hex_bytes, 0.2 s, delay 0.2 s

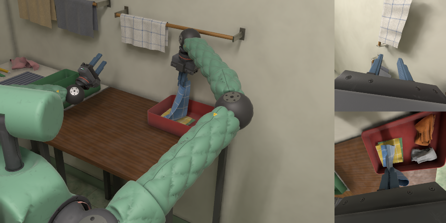R 72 694 1513, -13 99 9, 82 16 -55, 2. L -288 638 1636, 48 -50 72, 28 87 41, 40. Camera 903, 1 48 88, 100 -2 0

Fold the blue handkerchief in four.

80888E87E7B07FC805F8C801800800800800800A23
